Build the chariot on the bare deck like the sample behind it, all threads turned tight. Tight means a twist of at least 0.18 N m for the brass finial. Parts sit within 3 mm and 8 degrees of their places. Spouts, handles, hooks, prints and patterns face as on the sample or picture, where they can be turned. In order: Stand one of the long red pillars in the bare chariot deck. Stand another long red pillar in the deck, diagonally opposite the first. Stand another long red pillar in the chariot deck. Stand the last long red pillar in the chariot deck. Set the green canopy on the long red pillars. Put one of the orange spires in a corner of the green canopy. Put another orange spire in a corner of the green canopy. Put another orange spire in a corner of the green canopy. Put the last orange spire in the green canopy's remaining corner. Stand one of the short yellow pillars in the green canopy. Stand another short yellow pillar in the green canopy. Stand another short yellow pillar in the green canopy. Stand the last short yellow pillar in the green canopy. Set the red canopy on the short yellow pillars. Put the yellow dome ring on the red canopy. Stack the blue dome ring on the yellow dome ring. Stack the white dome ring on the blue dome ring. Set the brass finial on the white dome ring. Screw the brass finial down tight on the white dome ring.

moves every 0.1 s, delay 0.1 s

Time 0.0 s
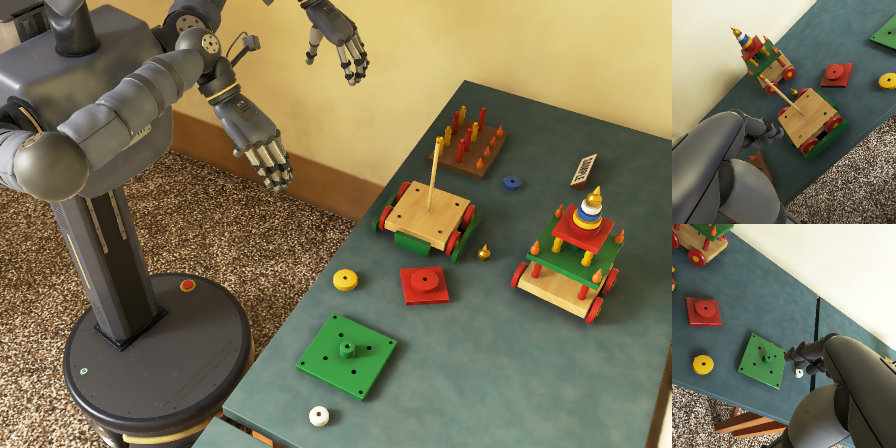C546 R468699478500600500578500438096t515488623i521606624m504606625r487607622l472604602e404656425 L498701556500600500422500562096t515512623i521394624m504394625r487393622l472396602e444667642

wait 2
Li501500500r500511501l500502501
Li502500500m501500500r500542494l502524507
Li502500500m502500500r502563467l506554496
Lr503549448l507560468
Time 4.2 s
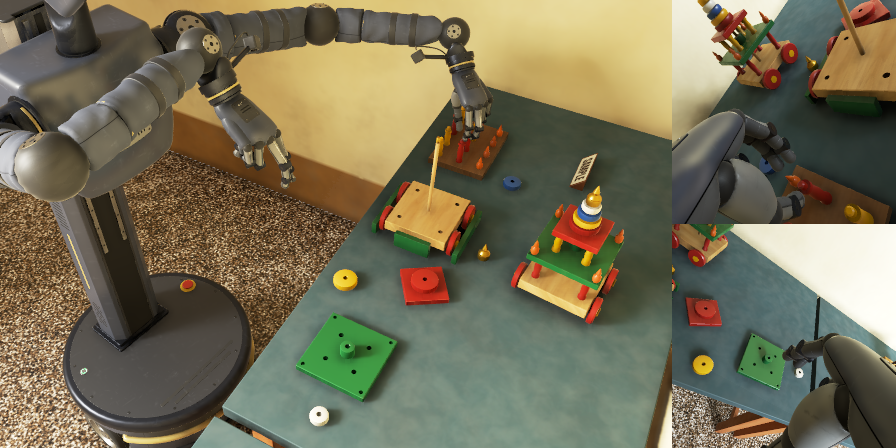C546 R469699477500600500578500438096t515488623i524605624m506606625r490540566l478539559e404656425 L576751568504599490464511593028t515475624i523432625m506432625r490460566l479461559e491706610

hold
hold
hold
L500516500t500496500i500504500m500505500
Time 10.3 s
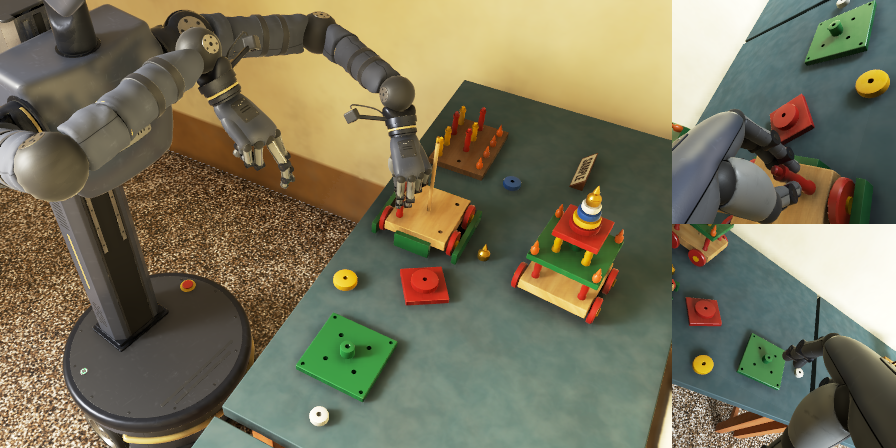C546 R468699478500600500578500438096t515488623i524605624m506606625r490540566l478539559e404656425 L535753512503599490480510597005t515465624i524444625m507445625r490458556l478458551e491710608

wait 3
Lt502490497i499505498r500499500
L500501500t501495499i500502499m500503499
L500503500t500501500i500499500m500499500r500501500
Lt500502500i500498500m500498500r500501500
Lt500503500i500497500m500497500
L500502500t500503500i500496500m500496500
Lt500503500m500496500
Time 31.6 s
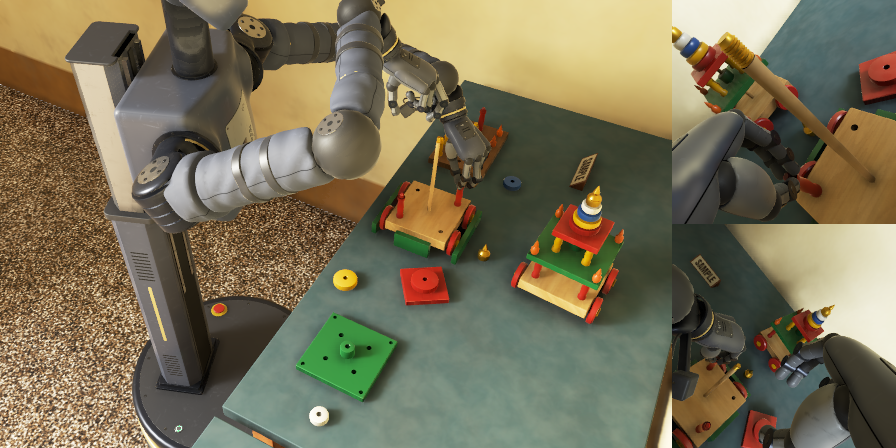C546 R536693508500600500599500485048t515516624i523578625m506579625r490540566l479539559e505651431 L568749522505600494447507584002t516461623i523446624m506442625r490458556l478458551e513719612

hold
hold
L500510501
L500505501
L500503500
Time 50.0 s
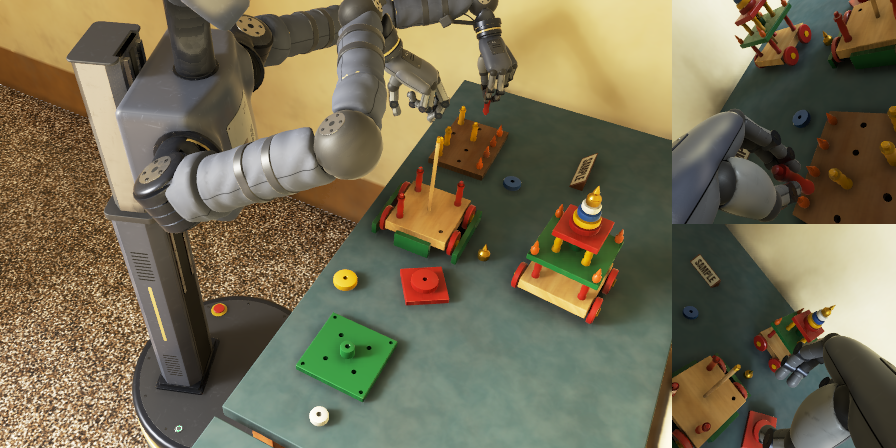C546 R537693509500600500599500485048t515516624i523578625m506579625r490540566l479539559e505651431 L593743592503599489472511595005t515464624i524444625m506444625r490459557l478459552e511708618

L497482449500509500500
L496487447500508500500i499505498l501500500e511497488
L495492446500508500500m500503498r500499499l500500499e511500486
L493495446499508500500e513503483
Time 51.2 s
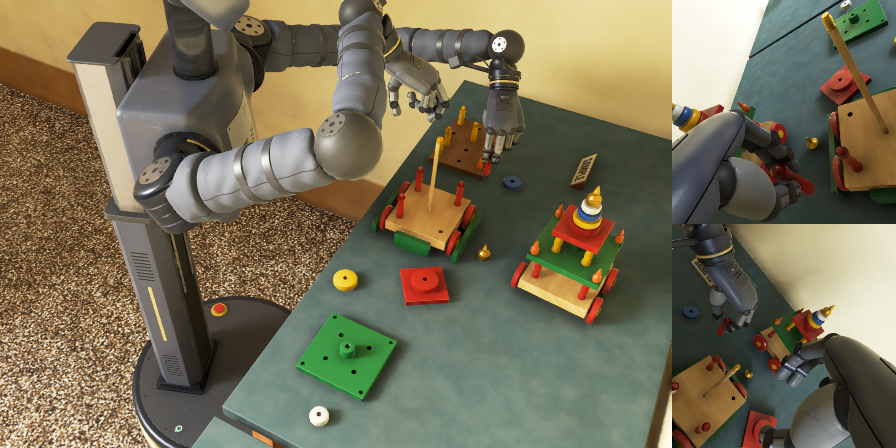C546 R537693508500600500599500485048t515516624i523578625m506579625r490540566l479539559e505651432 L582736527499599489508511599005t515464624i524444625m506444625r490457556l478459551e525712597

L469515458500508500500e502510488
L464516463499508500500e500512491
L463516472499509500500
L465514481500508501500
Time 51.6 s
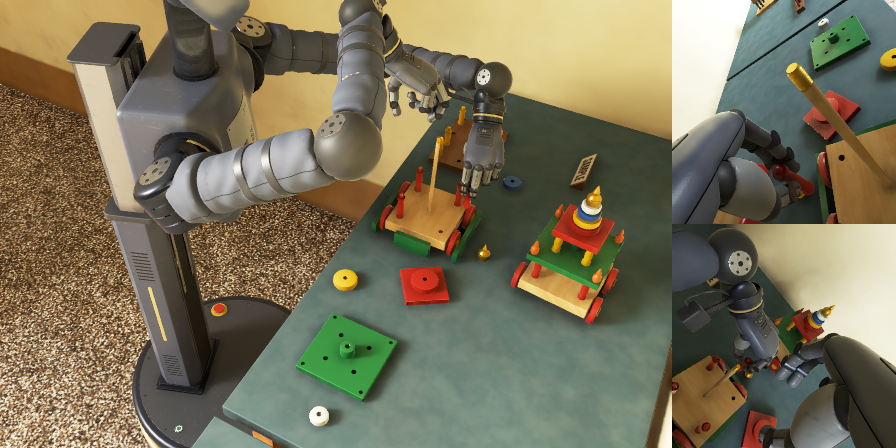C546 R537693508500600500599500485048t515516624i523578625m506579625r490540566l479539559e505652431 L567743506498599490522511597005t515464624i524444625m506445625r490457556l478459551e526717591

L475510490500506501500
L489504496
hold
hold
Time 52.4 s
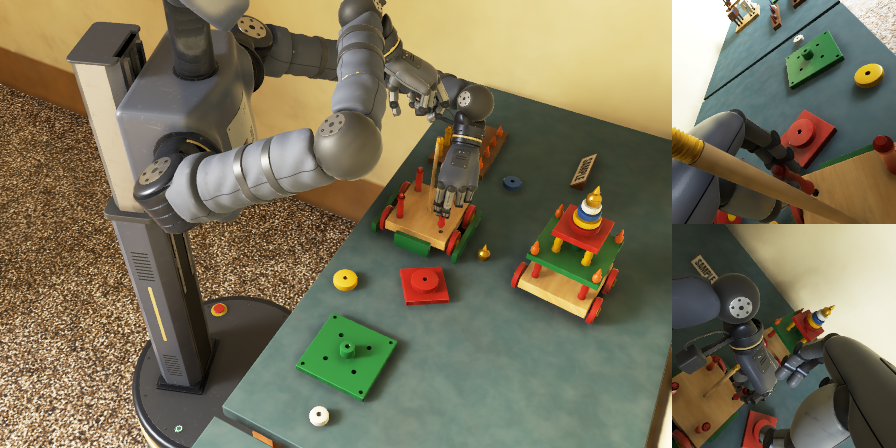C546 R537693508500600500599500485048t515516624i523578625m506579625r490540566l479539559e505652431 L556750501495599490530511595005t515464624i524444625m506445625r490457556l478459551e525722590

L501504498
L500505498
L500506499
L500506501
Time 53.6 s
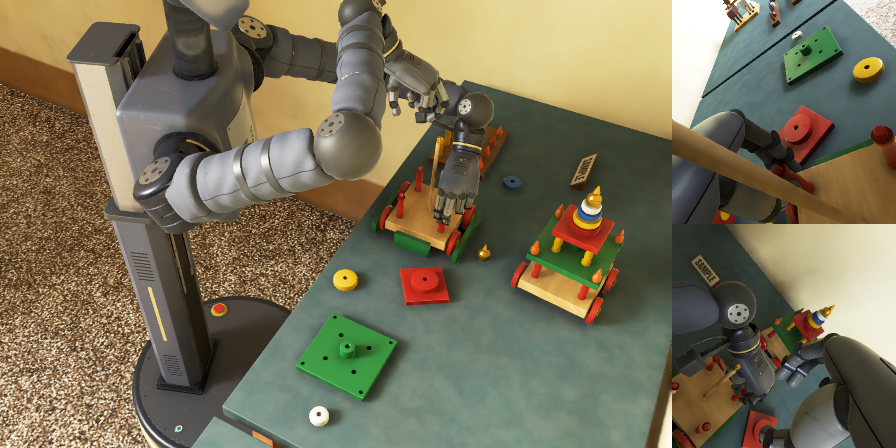C546 R537693508500600500599500485048t515516624i523578625m506579625r490540566l479539559e505652431 L557753500495599489530512595005t515464624i524444625m506445625r490457556l478459551e524724589

L500500500
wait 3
Lt501490498
L500501500t500495499i499503499m500502499
L499503501t500500499i500499500m500499500
L499504501t500501499i500498500m500498500
Lt500503500i500497500m500497500
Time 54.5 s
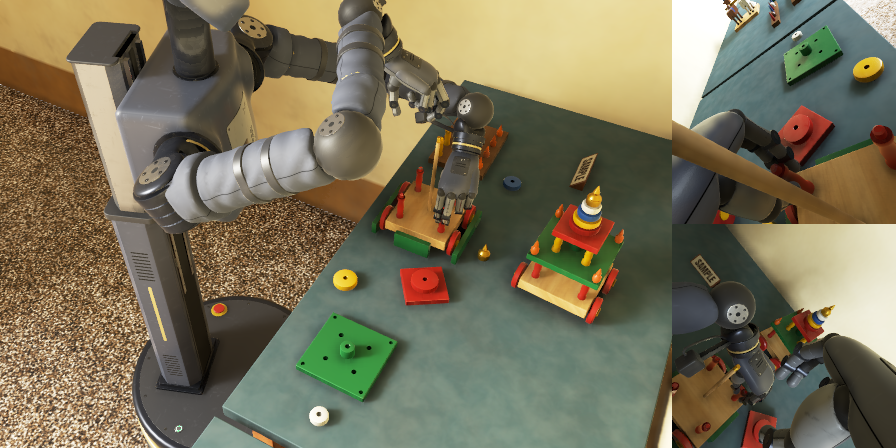C546 R537693508500600500599500485048t515516624i523578625m506579625r490540566l479539559e505652431 L557754500495599489530512595006t515465624i524443626m506444625r490457556l478459551e524724589

Lt500504500i500497500m500496500
Lt500504500i500497500
Lt500501500i500496500m500496500r500500501l500500501
Lr500501502l500501501
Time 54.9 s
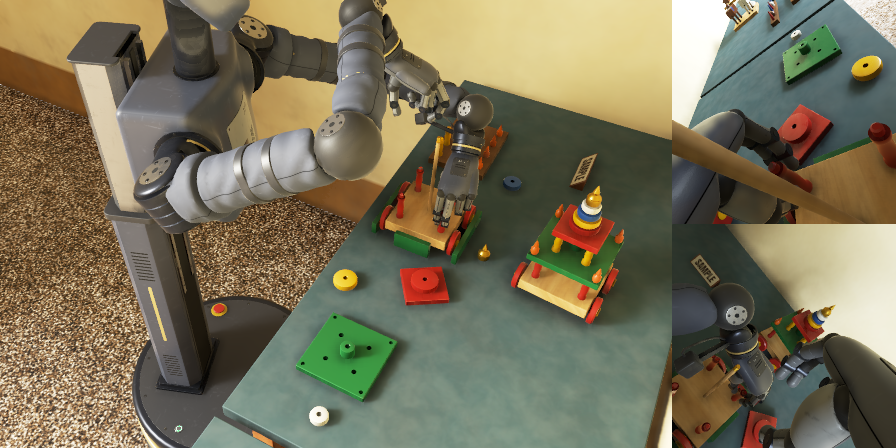C546 R537693508500600500599500485048t515516624i523578625m506579625r490540566l479539559e505652431 L557755501495599489530512595015t514469624i524439626m506439625r490457556l478459551e524725590

L500495500501500499500t501500501r500502506l500502505
L500488500502500498500r500501504l500501503
L499484499503500498500
L498483499504500498500r500500502l500500502
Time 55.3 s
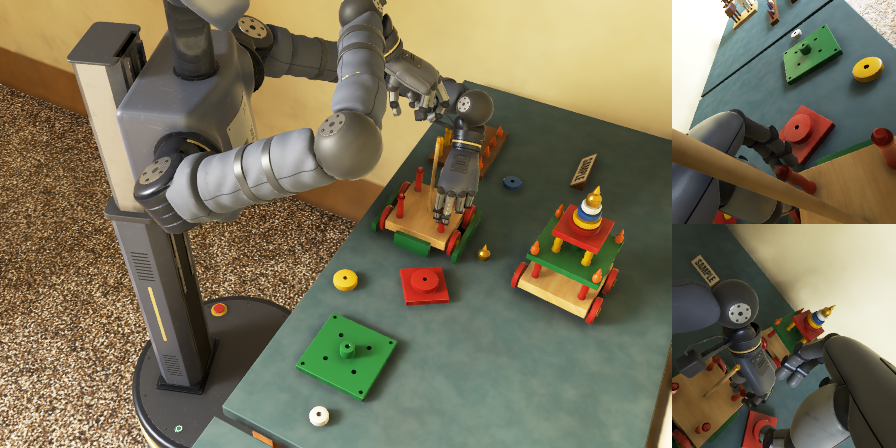C546 R537693508500600500599500485048t515516624i523578625m506579625r490540566l479539559e505652431 L557752501496599491530510595017t515469624i524437626m506437625r490459561l478460555e524723590

L499487500
L500494500501500499500
Lr500500502l501500502
hold
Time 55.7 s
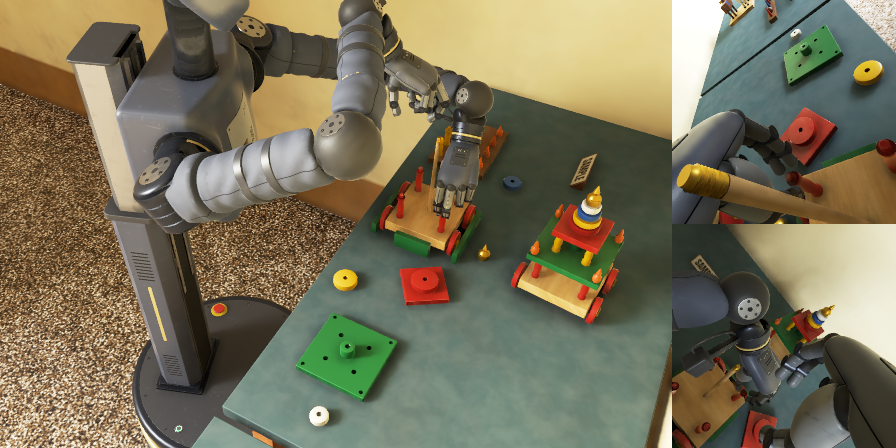C546 R537693508500600500599500485048t515516624i523578625m506579625r490540566l479539559e505652431 L556747501498600494530506595018t515469625i524437626m506437625r490459563l478460557e526720589

Lt500498500i500502500m500501500r500501502l501501502
Lt500494500i500506500m500505500
hold
Lt500495500i500505500m500505500
Lt500496498i500503499m500502499
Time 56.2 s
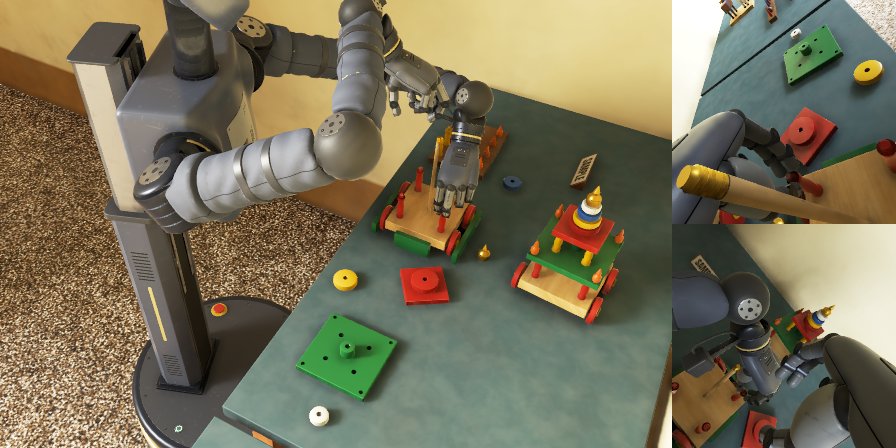C546 R537693508500600500599500485048t515516624i523578625m506579625r490540566l479539559e505652431 L556747501499600494530506595011t515466625i524440626m506440625r490460566l479461559e526720589

Lt500492497i499505498m500503498r500500498l500499498
Lt499500500i500501500m500502500r500500501l500499500
Lt500499500i500501500m500502500r500500501
Lt501494498i499503499m500504498r500500499l500500499
Lt501489496i499504498m500505497r500500497l500500497
Lt501491497
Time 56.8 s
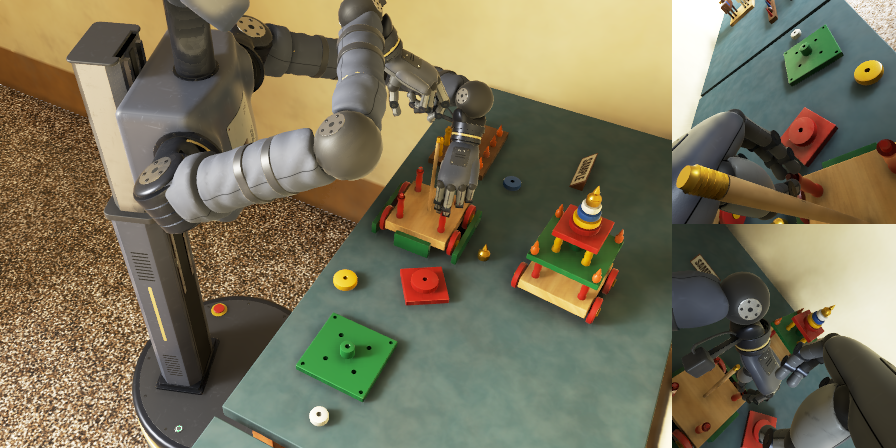C546 R537693508500600500599500485048t515516624i523578625m506579625r490540566l479539559e505652431 L556747501499600494530506595003t515462624i523445625m506442625r491460565l479460559e526720589

L500502501t501491497r500500497l501500498
L500505501i499504499m499506497r500500497l501499498
L500509502l501499498
L500512502r499500497l500500498
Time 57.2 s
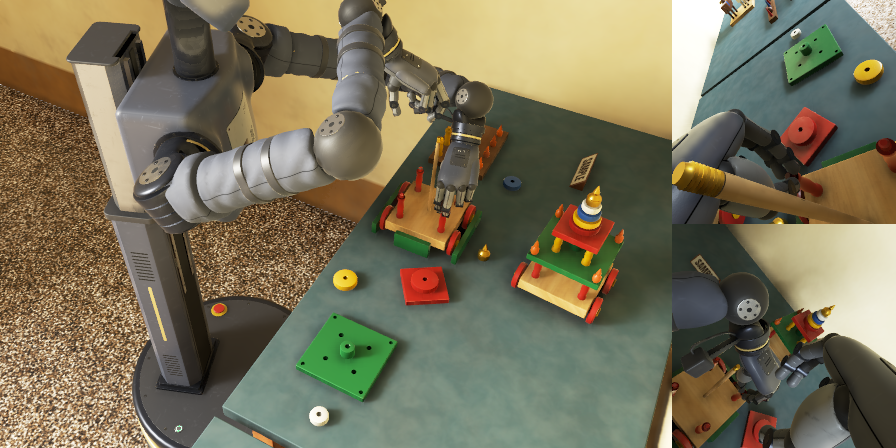C546 R537693508500600500599500485048t515516624i523578625m506579625r490540566l479539559e505652431 L556747501499600494530506595002t515461623i523445625m507442625r491460561l479460555e526720589

L500514501l500500498
L501514501r500499497l500500498
L500515501
Lm500505498l500499498
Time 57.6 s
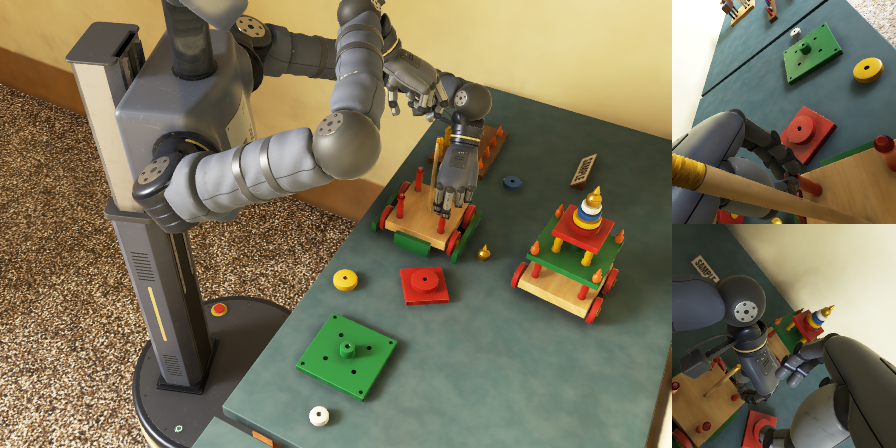C546 R537693509500600500599500485048t515516624i523578625m506579625r490540566l479539559e505651431 L556749501499600493530507595001t515460623i523446625m506442625r490460558l479460553e525721589

L501515501r499499499
hold
hold
L501510502r500498499
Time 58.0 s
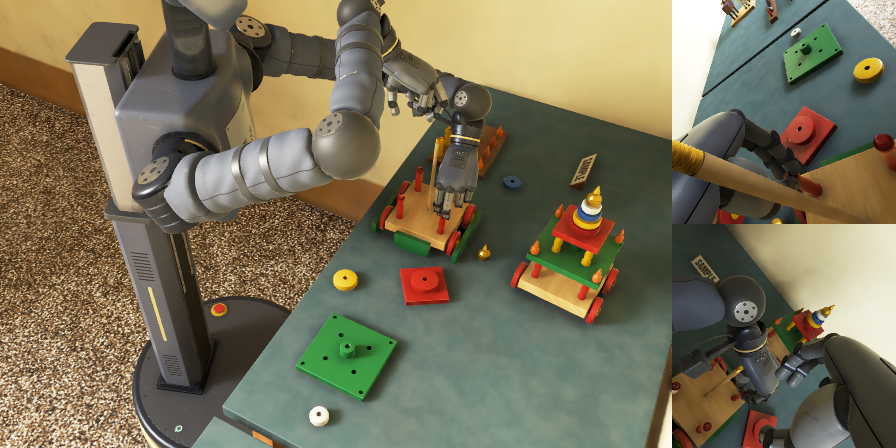C546 R536693508500600500599500485048t515516624i523578625m506579625r490540566l479539559e505652431 L556749501499600493530507595001t515460623i523446625m506442625r490459557l478459551e525721589

L501505502
L500503501
L500502500
hold
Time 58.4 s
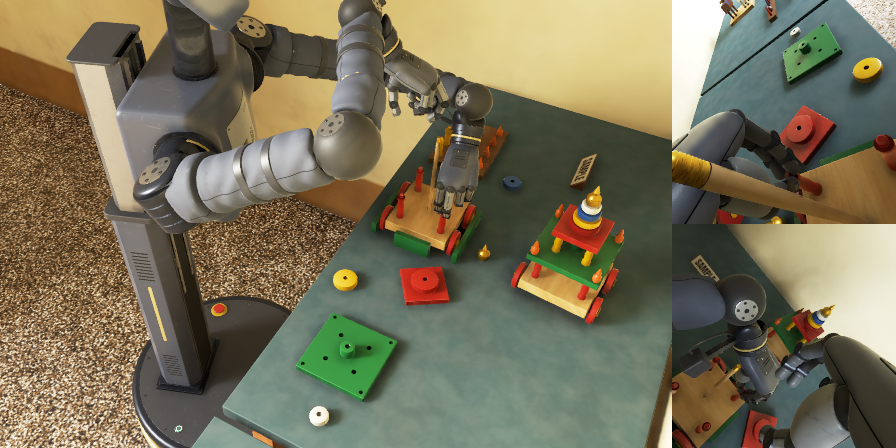C546 R537693508500600500599500485048t515516624i523578625m506579625r490540566l479539559e505652431 L557749501499600494530506595001t515460623i523445625m506442625r490457556l478459551e525721589

L499502500
hold
hold
R502500484 L500501501t501494498i499503499m500505498
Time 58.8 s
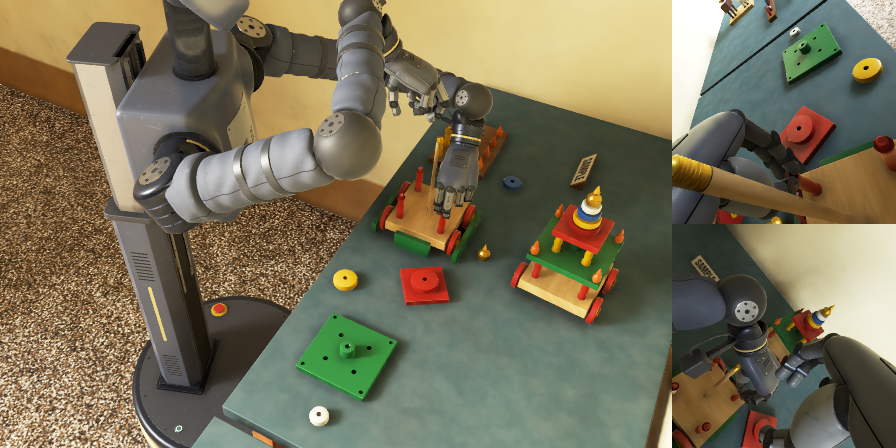C546 R537693508500600500599500485048t515516624i523578625m506579625r490540566l479539559e505652431 L556748501499600494530506595001t515460623i523445625m506442625r490457556l478459551e525721589

R505501466 L500500500t500498500i500501500m500502500
R507501454 L500498499t500501500i500499500m500499500
R507501449 L500496499t500502500i500498500m500498500
R507501449 L500489500t500503500i500497500m500496500
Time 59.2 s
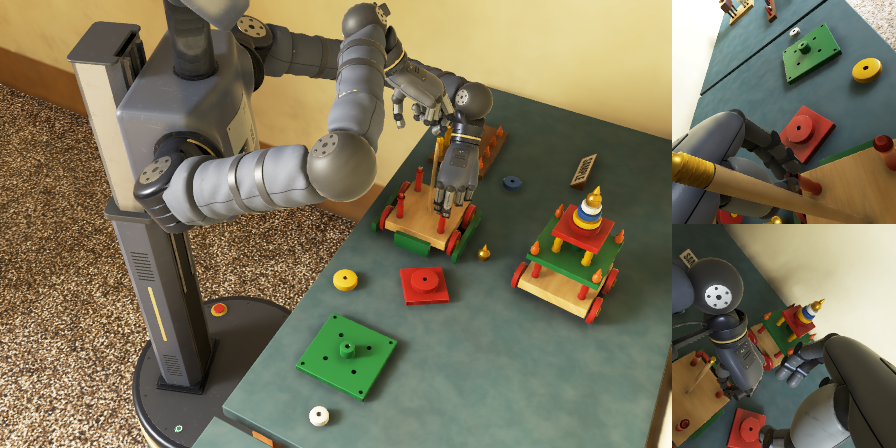C546 R539693496500600500599500485048t515516624i523578625m506579625r490540566l479539559e502654420 L556748501499600494530506595003t515461624i524444625m506441626r490457556l478459551e526721589

R506501450 L498483498500499501500t500504500i500496500m500495500
R506501449 L492481488501496502500t500513501i500487500m500489500r500502504l500500503
R507501448 L485481476502492504500t500519501i500481500m500485500r500501503l500501503
R507501448 L478484465502490505500r500502506l501502506e508492483
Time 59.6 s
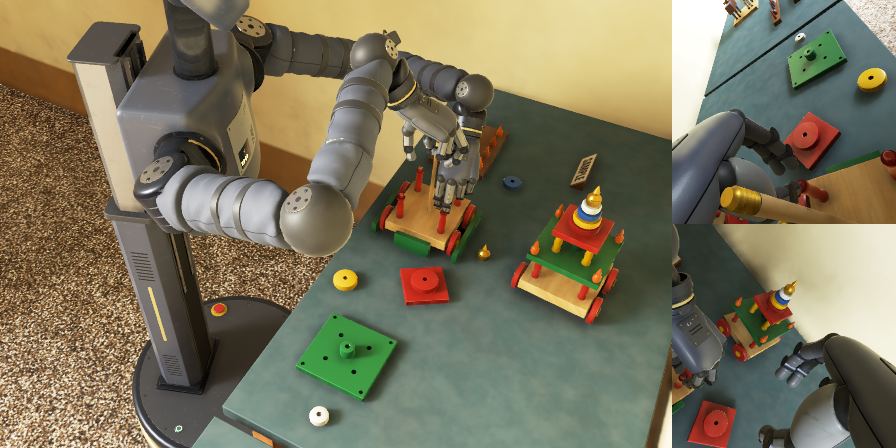C546 R542694474500600500599500485048t515516624i523578625m506579625r490540566l479539559e493660401 L555742499497600495528506596016t515467624i523438625m506435626r490458557l478459551e527718588

R507502448 L474488460501490506500t500509500r500501504l500501503e508493479
R507502449 L472494458501491506500t500504500r500500504
R507501450 L472498458501490505500r500500502l500500502
R507501449 L472503458500490505500r500500502
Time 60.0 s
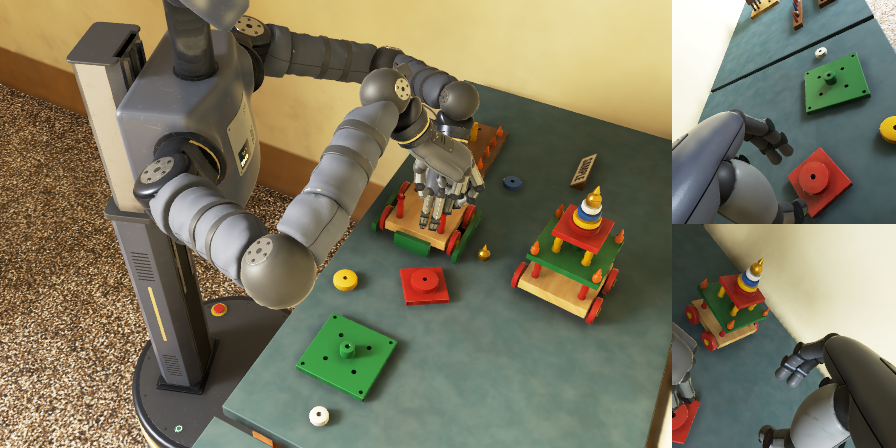C546 R545694451500600500599500485048t515516624i523578625m506579625r490540566l479539559e481668387 L544737483489599497513505599045t515483624i523423625m506423626r490459563l478460556e530716578

R507502449 L472506458500490506500r500500502
R507502449e474511484 L472510459500490506500r500500502l500500501
R508502449e475509486 L473514460499490506500r500501501
R507502449 L474517461499490505500l501500501
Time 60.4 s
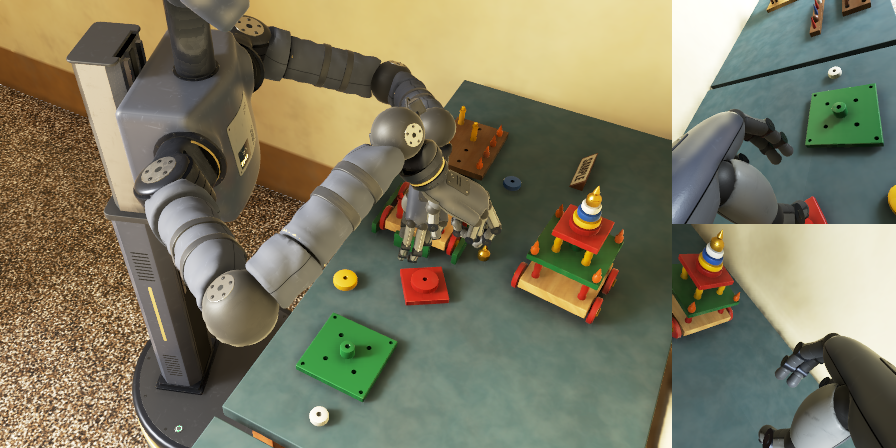C546 R548695429500600500599500485048t515516624i523578625m506579625r490540566l479539559e469674378 L532739464482598495498504600046t515484625i523423625m506423626r490459565l478460558e531718565

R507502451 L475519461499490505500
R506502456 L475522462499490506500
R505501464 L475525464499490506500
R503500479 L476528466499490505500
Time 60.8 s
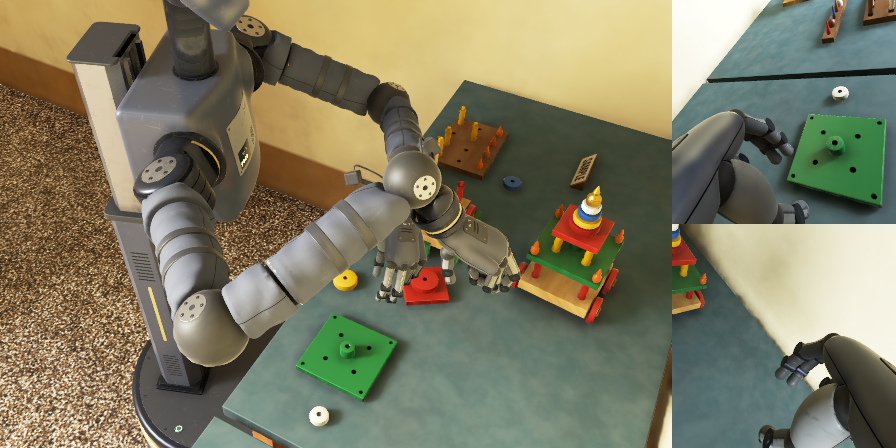C546 R551696407500600500599500485048t515516624i523578625m506579625r490540566l479539559e461678374 L520747447474596491482504598046t515484625i523423625m506423626r490460566l479460559e529723552

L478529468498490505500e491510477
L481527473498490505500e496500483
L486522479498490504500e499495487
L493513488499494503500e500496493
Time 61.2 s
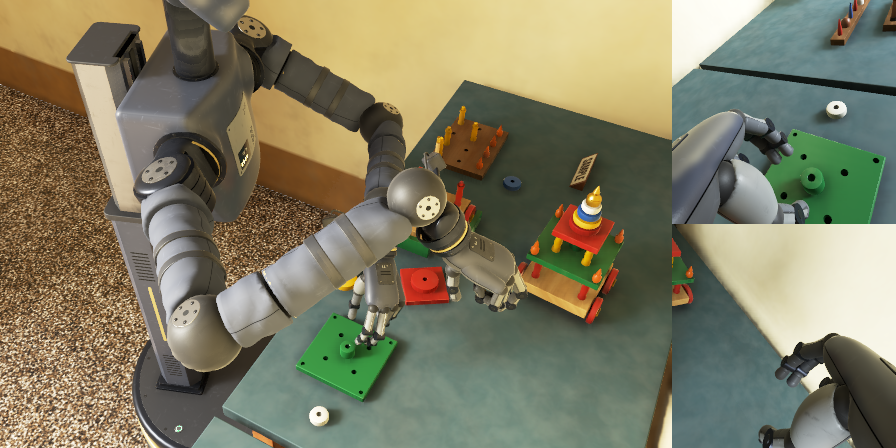C546 R552696402500600500599500485048t515516624i523578625m506579625r490540566l479539559e460679374 L511758434469594486469504595046t515484625i523423625m506423626r490460566l479460559e525727542

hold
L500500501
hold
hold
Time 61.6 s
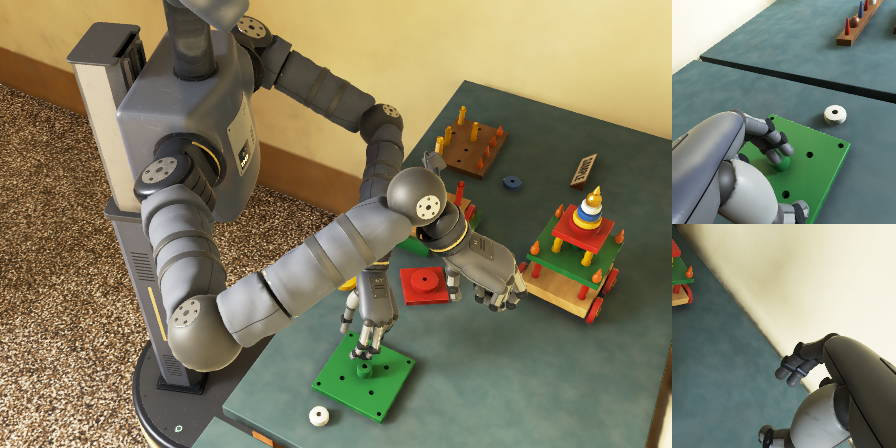C546 R552696402500600500599500485048t515516624i523578625m506579625r490540566l479539559e460679374 L508763429466593483462504593046t515484625i523423625m506423626r490460566l479460559e525726540

hold
L507495489500495500500e503487491
R500500500 L514492479500490500500e502481482
L514498477500488499500e497490481
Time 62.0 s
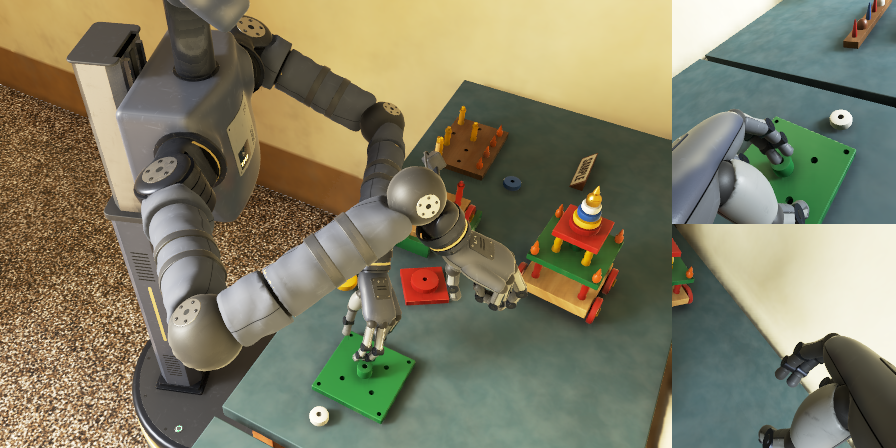C546 R552696402500600500599500485048t515516624i523578625m506579625r490540566l479539559e460679374 L510761426467593481458504591046t515484625i523423625m506423626r490460566l479460559e525724539

L511506481500489499500
L506506490499493500500
hold
L501500501
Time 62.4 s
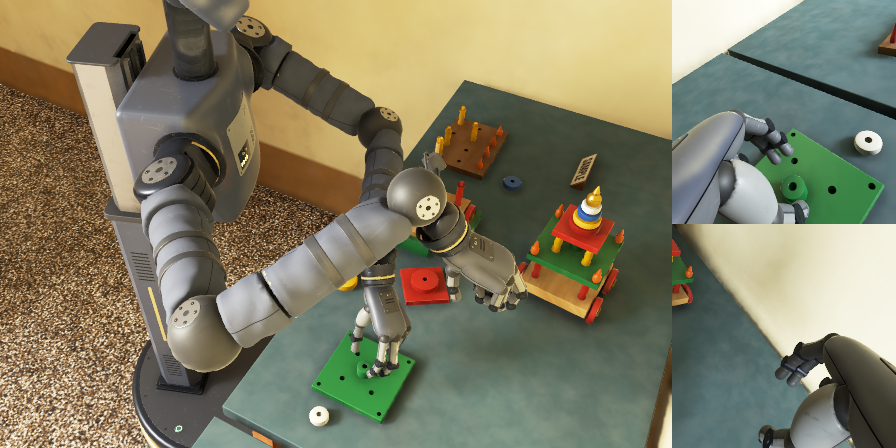C546 R552696401500600500599500485048t515516624i523578625m506579625r490540566l479539559e460679374 L514763420470593477447504585046t515484625i523423625m506423626r490460566l479460559e523722532

hold
L500502500t500495500i500504500m500505500
L500511500t500488500i500511500m500513500
L500519500501500500500t500488500i500512500m501513500
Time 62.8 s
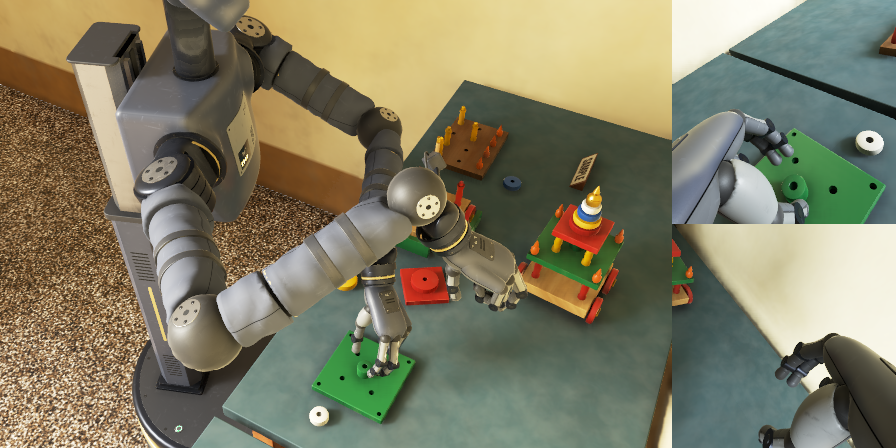C546 R552696402500600500599500485048t515516624i523578625m506579625r490540566l479539559e460679374 L514764420470592476446504584040t515481625i523425625m506426626r490460566l479460559e523723532

L500518501t500489500i500511500m500506500
L500512500t500499500i500505500m500505500
L500507500t500496499i500501500m500504499
Lt501484495i499506498m500508497r500499498l500500499
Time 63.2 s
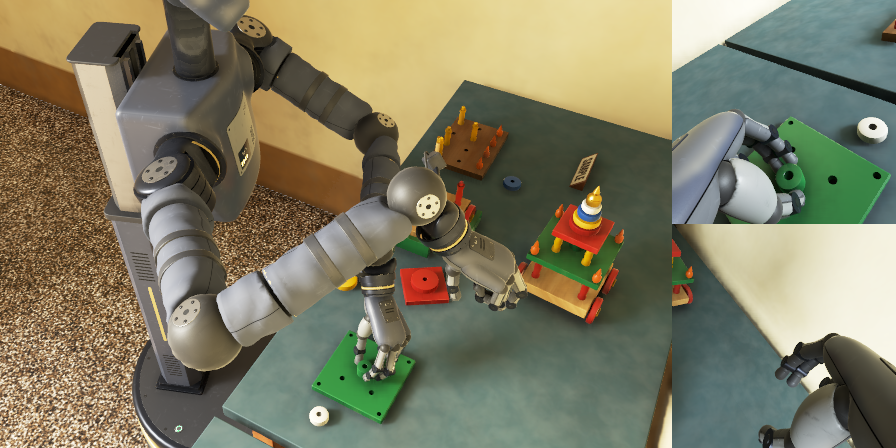C546 R552696402500600500599500485048t515516624i523578625m506579625r490540566l479539559e460679374 L514770420470593477446504584023t515474625i524435626m506436626r490460566l479460559e522726532

Lt503473491i498511496m499511495r500500497l500500497
Lt503471489i498512496m499513494r500500497
Lt503471489i498513495m499514494r500500497l501500498
Lr500500497l501499498
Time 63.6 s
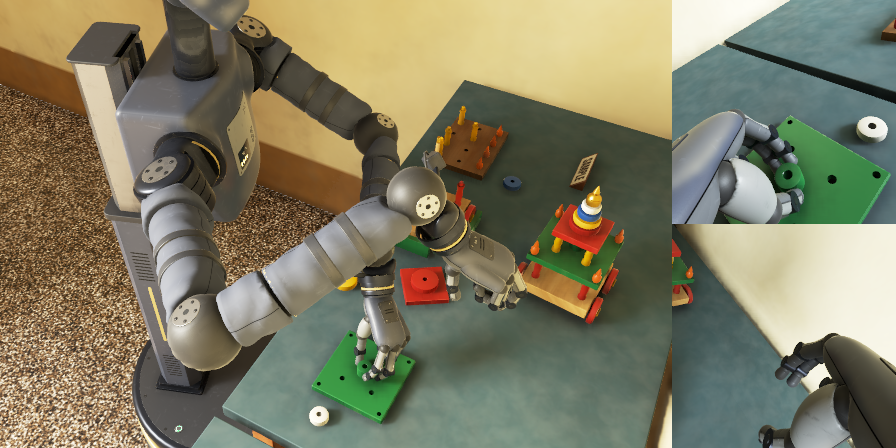C546 R552696402500600500599500485048t515516624i523578625m506579625r490540566l479539559e460679374 L514770420470593477447504584019t514471624i523436625m506437625r490460563l479460557e522726532

L500501500500500500500t504471489r500500497l501499498
hold
Lt504472489i498513496r500499497l500500498
hold
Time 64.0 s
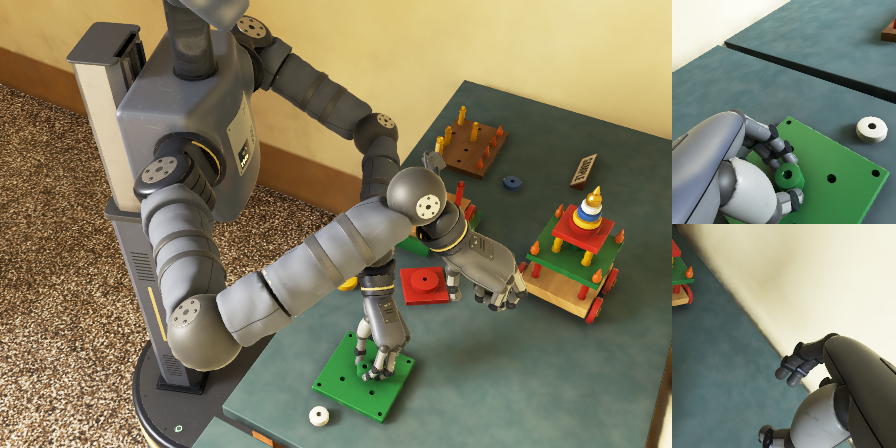C546 R552696402500600500599500485048t515516624i523578625m506579625r490540566l479539559e460679374 L514770420471593477447504585019t514471624i524436625m505437625r490460560l479459554e522726532

L500499501t504473490m500513495r500499498l500500498
L500496501
L500492500t503477492i498511496m500512495r499499498l500499498
L500490500t502483495i499509498m501509497
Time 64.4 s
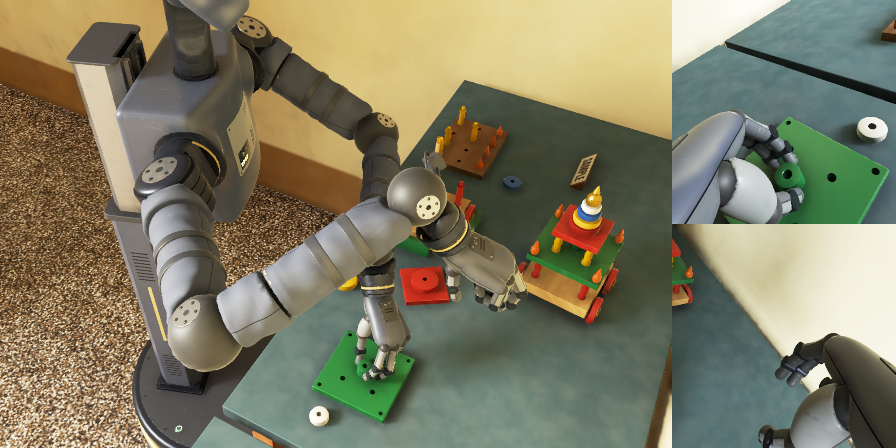C546 R552696402500600500599500485048t515516624i523578625m506579625r490540566l479539559e460679374 L514770420471593477447504584019t515471624i524436625m505437625r491459557l479459552e522726533

L499493500r499499499
Lt501483495r500498499
L500498500t501484495i498508497m499508496
Lt501485496m499508497r500499500
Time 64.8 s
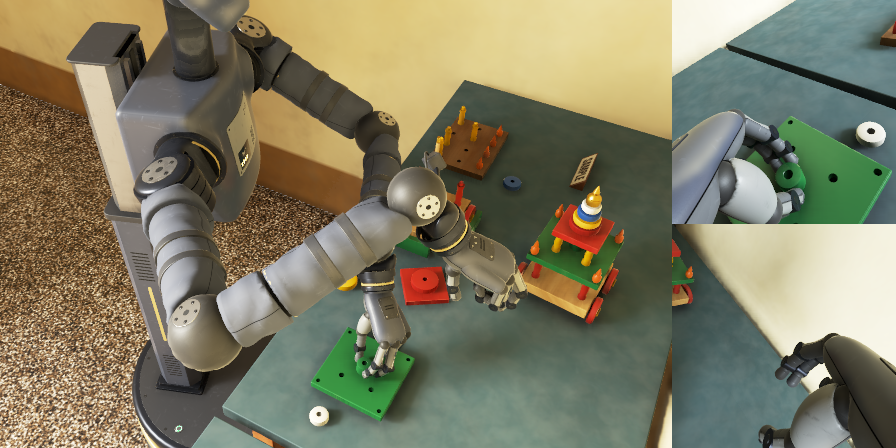C546 R552696402500600500599500485048t515516624i523578625m506579625r490540566l479539559e460679374 L514768420470593477447504584020t515471624i524436626m507437626r490458556l478458551e522725532

L501496501
L503484507t501482495i499509498m500508497
L507470515t502478493i499510497m500510496e513481514
L510461523t502476491i499511496m500511495e520466521
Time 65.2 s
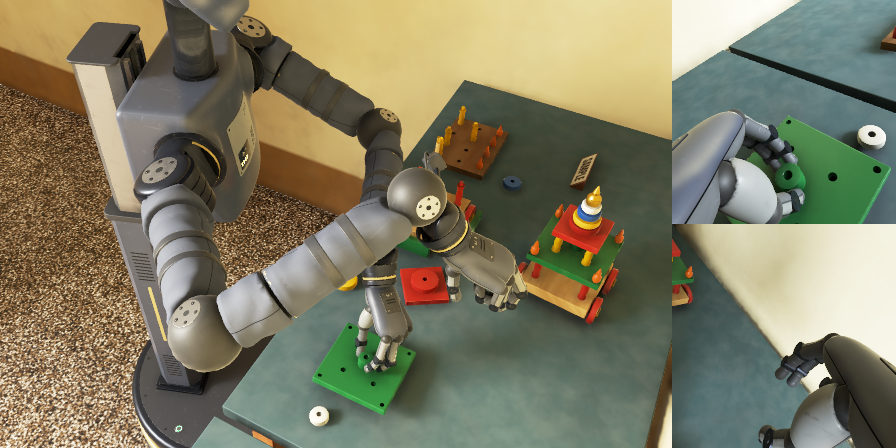C546 R552696401500600500599500485048t515516624i523578625m506579625r490540566l479539559e460679374 L515763422470593477446504584020t515472625i524436625m506437626r490457556l478458551e523724533

L512458528t502475491i498512496m500512495e520464526
L514458531e516472529
L515459533t502475491i498512496e512479531
L515460534e510478532
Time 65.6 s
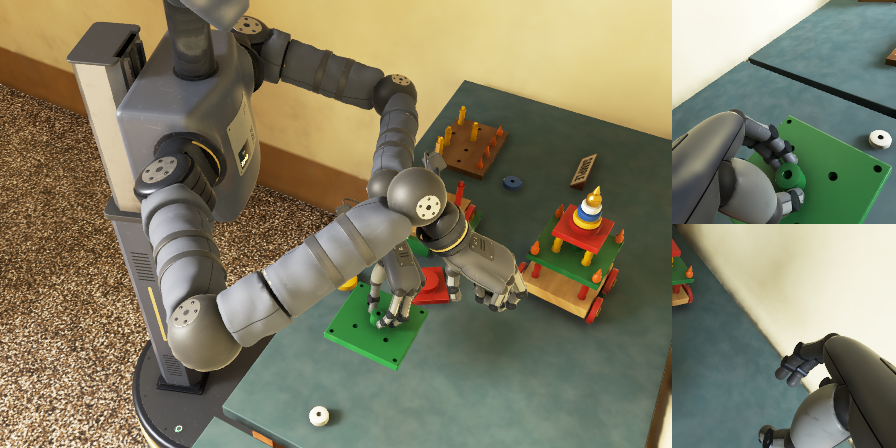C546 R552696402500600500599500485048t515516624i523578625m506579625r490540566l479539559e460679374 L521745434471593477446504584019t515471624i524436625m507437626r490457556l478458551e531711544

L516461535
L516463537
L517465538t502476492m499512495
L518466538e501491532
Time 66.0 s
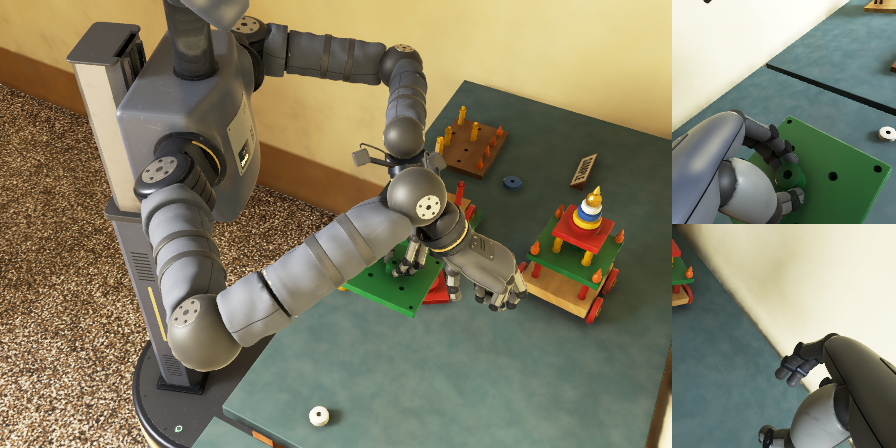C546 R552696402500600500599500485048t515516624i523578625m506579625r490540566l479539559e460679374 L528729449471593477446504584019t515471624i524436625m507437626r490457556l478458551e535702559

L518468539
L518470541t501478492i498511496m500511495
L519471542
L520474543
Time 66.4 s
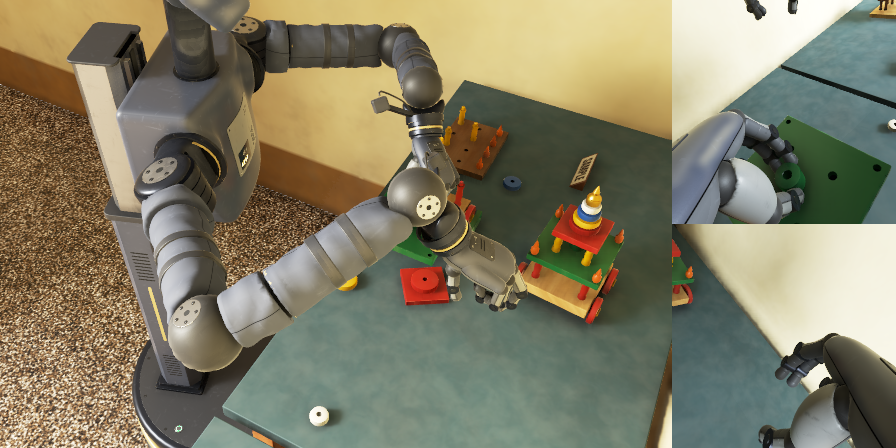C546 R552696402500600500599500485048t515516624i523578625m506579625r490540566l479539559e460679374 L535717464471593477446504584019t515471624i524436625m506437626r490457556l478458551e534698574

L520476543t502476492m499512495
L520478544t503474491i498512496
L521480545m499513494
L521483547e489493530
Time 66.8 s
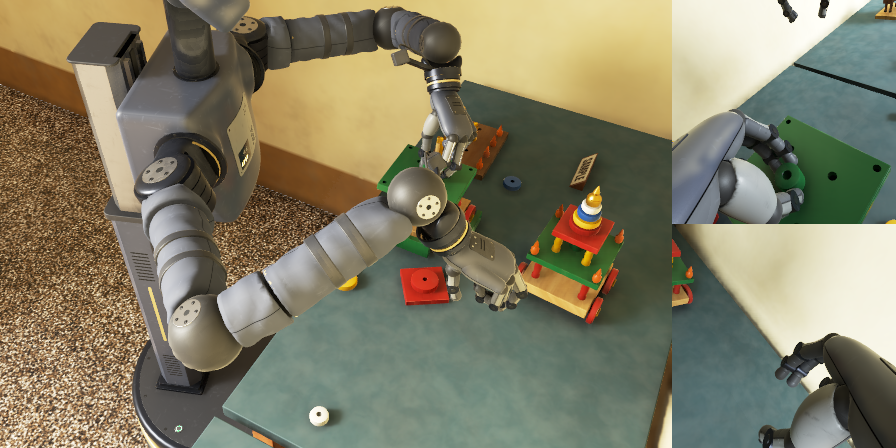C546 R552696402500600500599500485048t515516624i523578625m506579625r490540566l479539559e460679374 L545705486471593477447504584019t515471624i524437625m506437626r490457556l478458551e531696588

L521486547
L522488548
L522492548
L522496548
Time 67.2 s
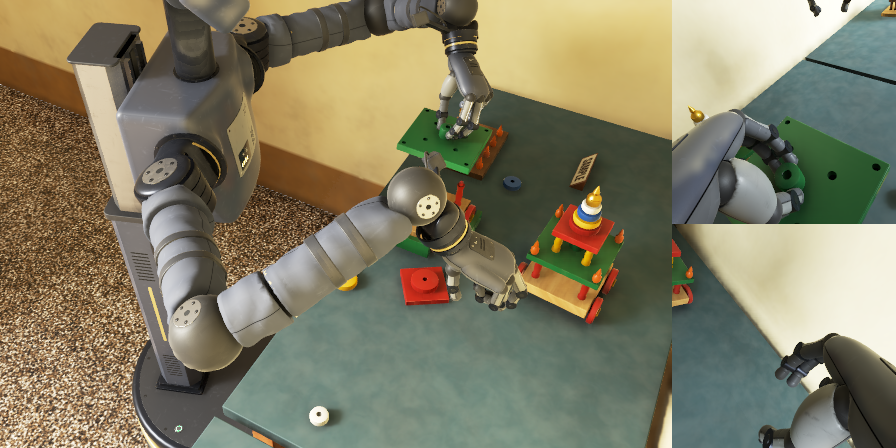C546 R552696402500600500599500485048t515516624i523578625m506579625r490540566l479539559e460679374 L554699507471593477446504584019t515471624i524437625m505437626r490457556l478458551e526694600

L522500548
L522504548e486501521
Re497497499 L521507547
L519510541
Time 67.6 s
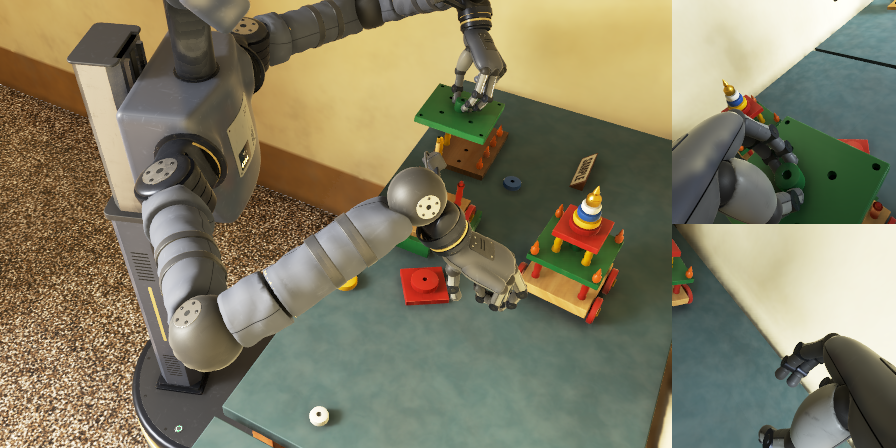C546 R552696402500600500599500485048t515516624i523578625m506579625r490540566l479539559e460679374 L564700528470593477446504584019t515471624i524437625m505437626r490457556l478458551e520695610

L515511532
L508507518
hold
hold
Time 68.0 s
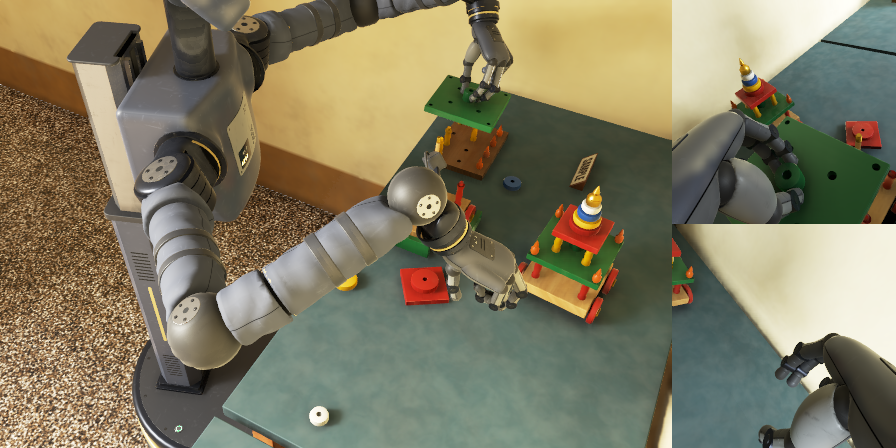C546 R552696402500600500599500485048t515516624i523578625m506579625r490540566l479539559e460678374 L569704539470593476447504584019t515471624i524437625m505437625r490457556l478458551e517697615

L499499499
hold
hold
L489499487500501499500
L479499473501502497500
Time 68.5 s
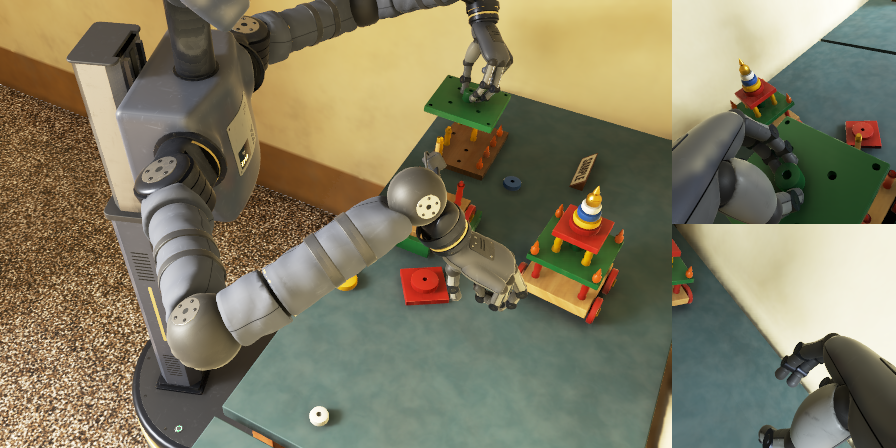C546 R552696402500600500599500485048t515516624i523578625m506579625r490540566l479539559e460678374 L569704539470593477447504584019t515471624i524437625m505437625r490457556l478458551e517697615

L474499467501502497500
L474499467501502497500
L475500468501502497500
L477500471
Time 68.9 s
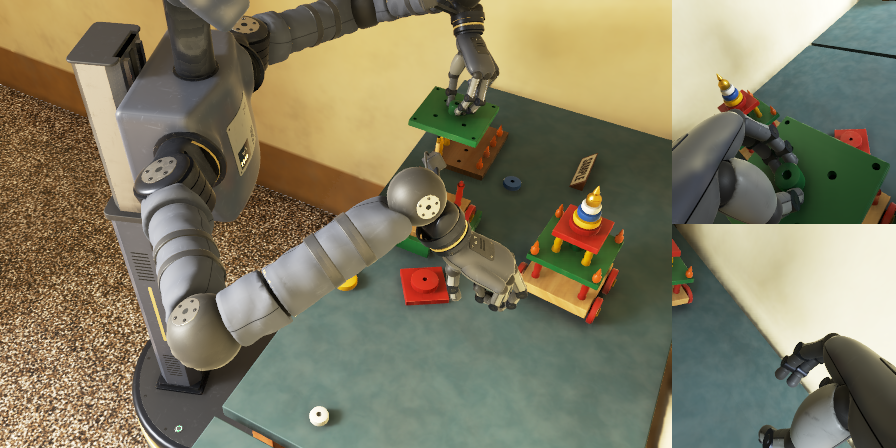C546 R552696402500600500599500485048t515516624i523578625m506579625r490540566l479539559e460678374 L559704526474594479449505586019t515471624i524437625m505437625r490457556l478458551e518697613

L484501479500501499500
L491502489
L497503496
L499503500
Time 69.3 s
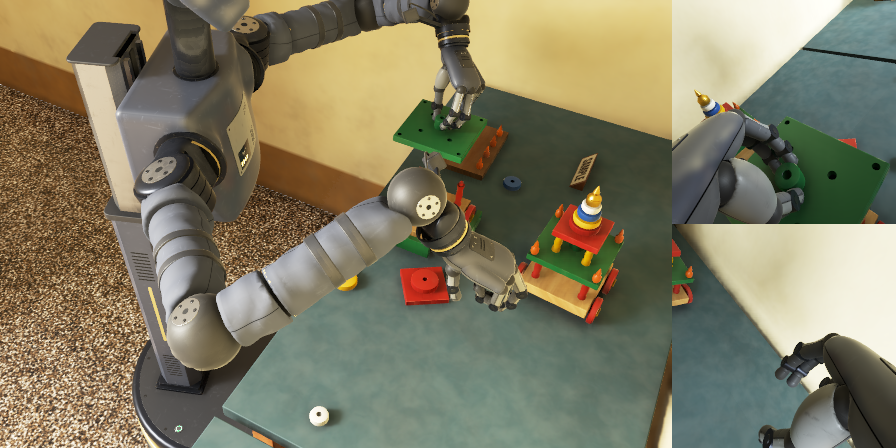C546 R552696402500600500599500485048t515516624i523578625m506579625r490540566l479539559e460678374 L552705517476595480451505587019t515471624i524437625m505437625r490457556l478458551e520697611

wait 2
L500499500
hold
L500500500
L500502500t501475491i497513496
